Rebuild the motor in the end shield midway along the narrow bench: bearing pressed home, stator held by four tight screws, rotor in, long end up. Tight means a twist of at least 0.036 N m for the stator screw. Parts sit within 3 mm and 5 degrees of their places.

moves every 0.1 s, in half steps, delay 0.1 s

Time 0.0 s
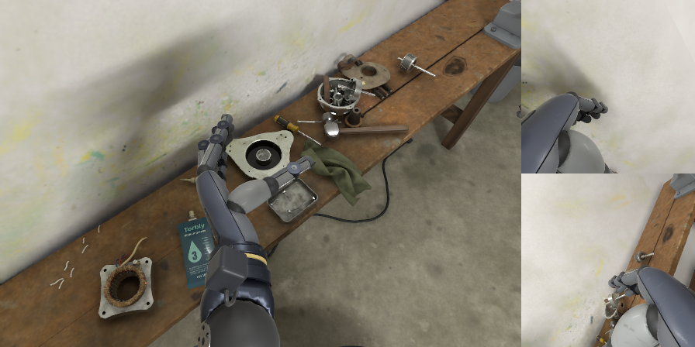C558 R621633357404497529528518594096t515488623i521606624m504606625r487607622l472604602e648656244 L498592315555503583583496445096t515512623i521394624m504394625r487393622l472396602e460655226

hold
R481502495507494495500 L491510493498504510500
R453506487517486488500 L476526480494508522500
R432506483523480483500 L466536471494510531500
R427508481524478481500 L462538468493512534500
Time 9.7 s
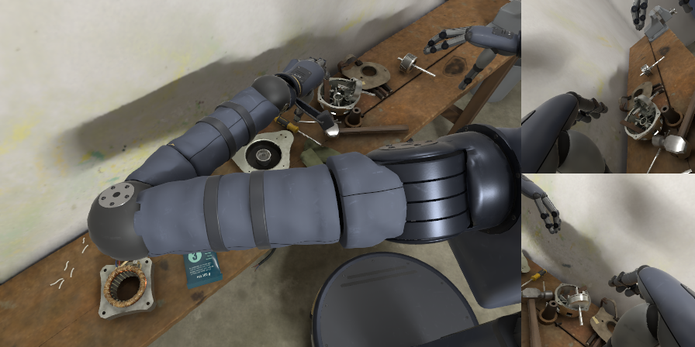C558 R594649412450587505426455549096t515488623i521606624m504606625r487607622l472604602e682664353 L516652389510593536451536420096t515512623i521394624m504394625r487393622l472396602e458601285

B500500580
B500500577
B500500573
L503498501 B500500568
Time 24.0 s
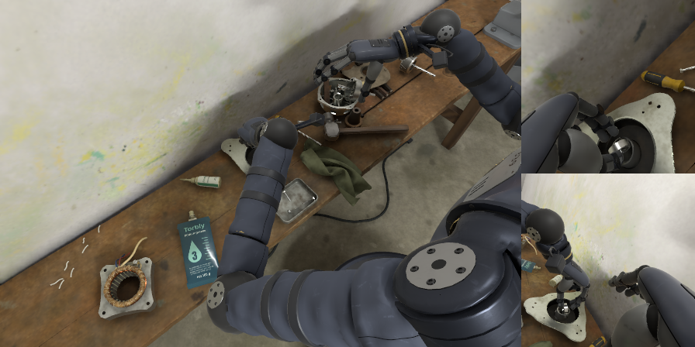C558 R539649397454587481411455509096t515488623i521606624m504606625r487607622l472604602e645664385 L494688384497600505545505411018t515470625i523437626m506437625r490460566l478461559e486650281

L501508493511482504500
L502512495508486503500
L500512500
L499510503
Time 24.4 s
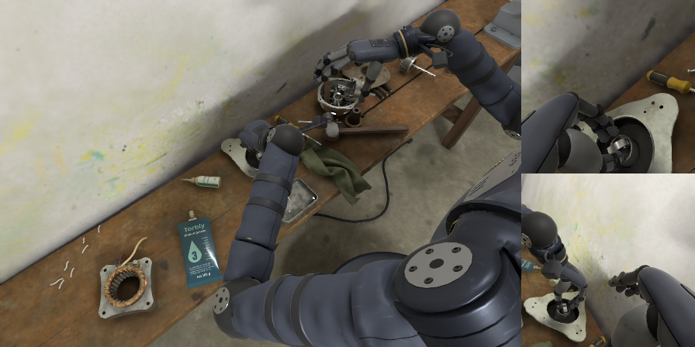C558 R539649397454587481411455509096t515488623i521606624m504606625r487607622l472604602e645664385 L494690383495599509553511416018t515470625i523437626m506437625r490460567l478461559e489653280

hold
hold
Lt500494500i500505500m500504501
Lm500504500
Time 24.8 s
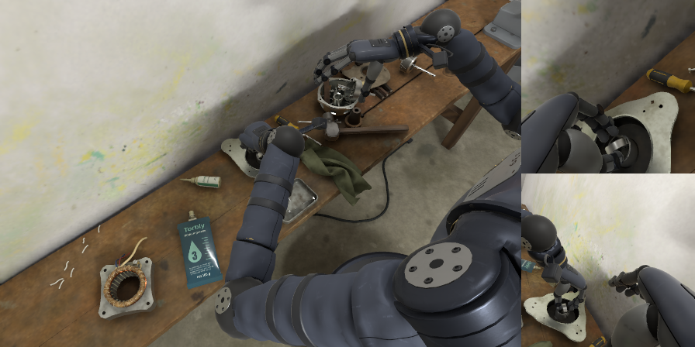C558 R539649397454587481411455509096t515488623i521606624m504606625r487607622l472604602e645664385 L494690383495599509553511416018t515470625i523437626m506437625r490460567l478461559e489653280

Lt500494500i500506500m500505500
Lt500494500i500506500m500506500
Lt500499500i500506500
Lt500499499i500501499m500505500
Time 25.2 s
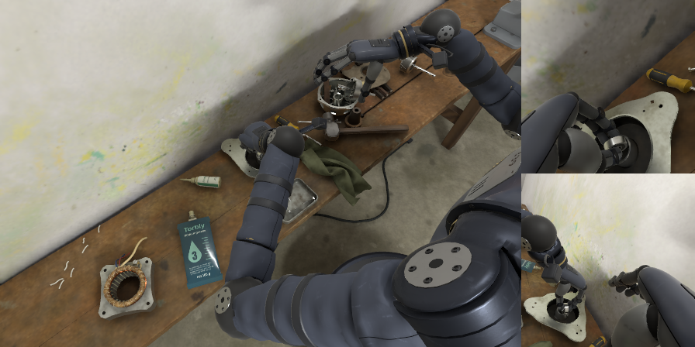C558 R539649397454587481411455509096t515488623i521606624m504606625r487607622l472604602e645664385 L494690383495599509553511416007t515465626i524443626m506443626r490460567l478461559e489653280

Lt500492497i499503498m500502498r500500499
Lt501486496i499504498m500502498r500500497l501500498
Lt501483495i499506498m500504497
Lt502485496i499507498r500500497l501499497
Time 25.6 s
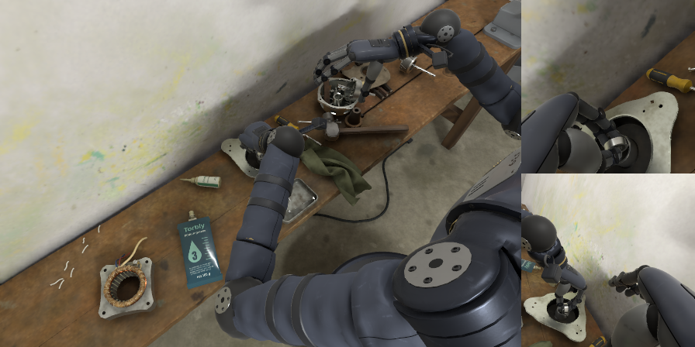C558 R539649397454587481411455509096t515488623i521606624m504606625r487607622l472604602e645664385 L494691383495599509553511416006t515464625i524443626m506443626r490460565l479461558e489653280

Lt502487496m500507497r500500497
Lr500500497l501500498
Lr500500497l500500498
L500498500
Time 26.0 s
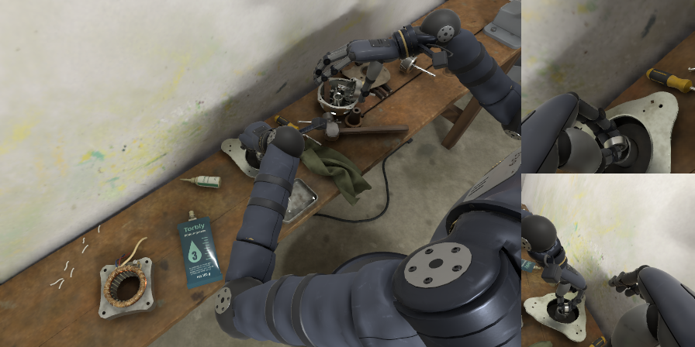C558 R539649397454587481411455509096t515488623i521606624m504606625r487607622l472604602e645664385 L494691383495599509553511416005t515463625i524444626m507443626r490460561l479460556e489653280

L500490500r500500497l500500498e493492503
L500478500
L499474498r500499497l500499498
L499476498
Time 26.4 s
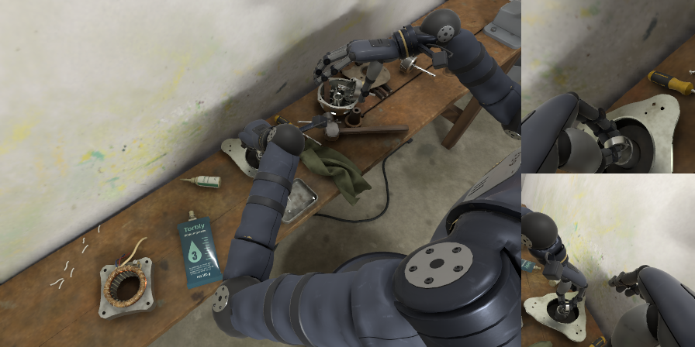C558 R539649397454587481411455509096t515488623i521606624m504606625r487607622l472604602e645664385 L494688383495599509553511416005t515463625i524444626m507443626r490460559l479460553e487652280

L500484500
Lr499499499l500499499
hold
hold
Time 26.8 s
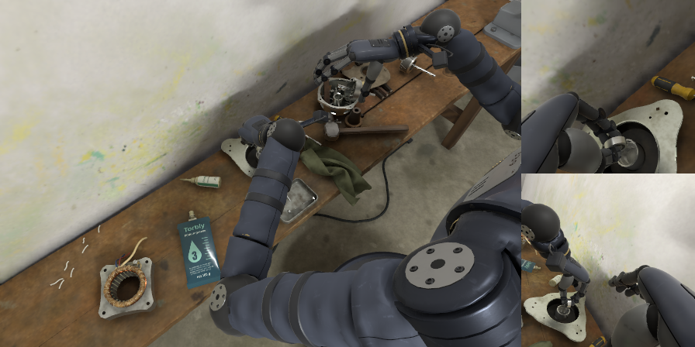C558 R539649397454587481411455509096t515488623i521606624m504606625r487607622l472604602e645664385 L494685383495599509553511416005t515463625i524444626m507443626r490458557l478458552e487651281

L494496485488508498500r500498499l500500499
L489492470477514497500
L484490463472518497500
L485490461472520495500
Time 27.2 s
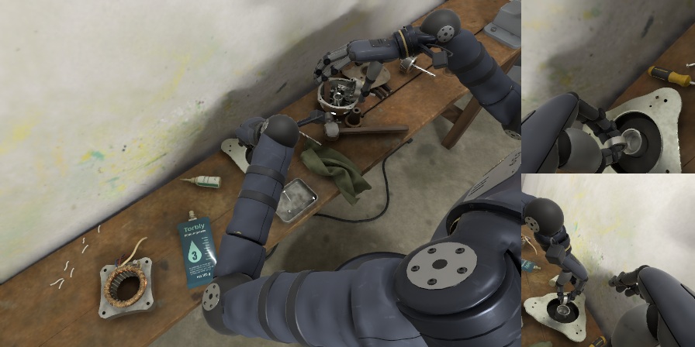C558 R539649397454587481411455509096t515488623i521606624m504606625r487607622l472604602e645664385 L492684378497600496545498411005t515463625i524444626m507443626r490457556l478458551e483647280

L483492461470520496500
L485494461470520496500
L485496461472520495500
L486498462472520495500
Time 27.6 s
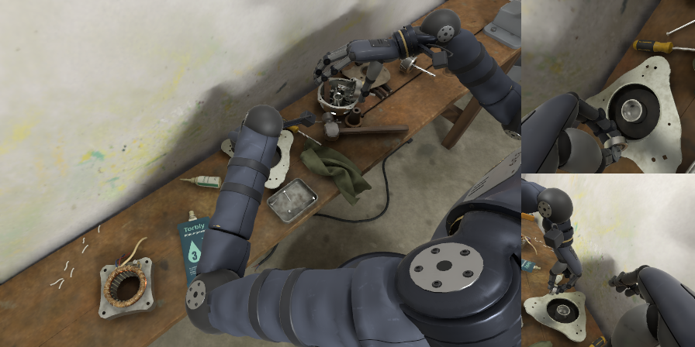C558 R539649397454587481411455509096t515488623i521606624m504606625r487607622l472604602e645664385 L489682368498597475531477408005t515463625i524444626m507443626r490457556l478458551e479641280

L486502462469518494500
L485504461469518494500
L487508460470520496500
L487510460472520495500
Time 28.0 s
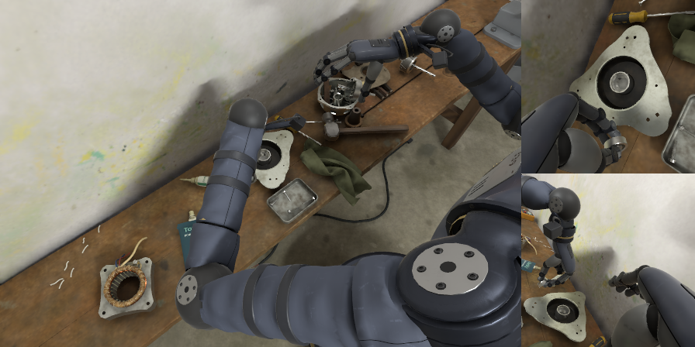C558 R539649397454587481411455509096t515488623i521606624m504606625r487607622l472604602e645664385 L486683359497589455516456412005t515463625i524444626m507443626r490457556l478458551e476638281

L488510462472520495500t503487496m499507496
L486510462470520496500
L488512462470520496500
L488512462472518497500
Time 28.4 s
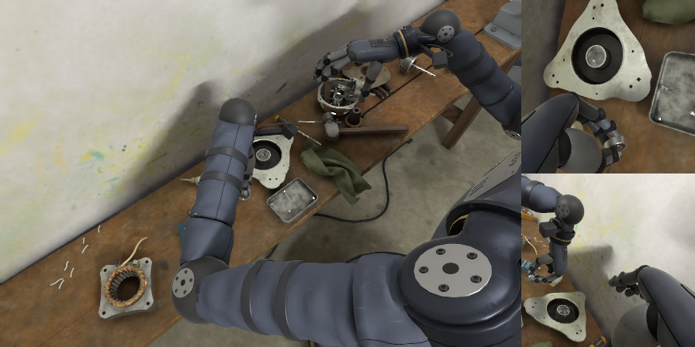C558 R539649397454587481411455509096t515488623i521606624m504606625r487607622l472604602e645664385 L483685350492577437502437422005t516464625i524443626m506443625r490457556l478458551e475635283

L490522467477516497500
L493530475481512497500
L496532486
L498528496
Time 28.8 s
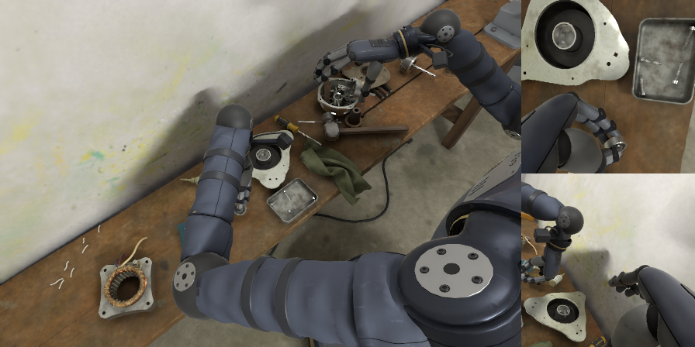C558 R539649397454587481411455509096t515488623i521606624m504606625r487607622l472604602e645664385 L481690344488569428494427431005t516464625i524443626m506443625r490457556l478458551e476636284

L500526500500500500500
L500522500
L502514499
hold
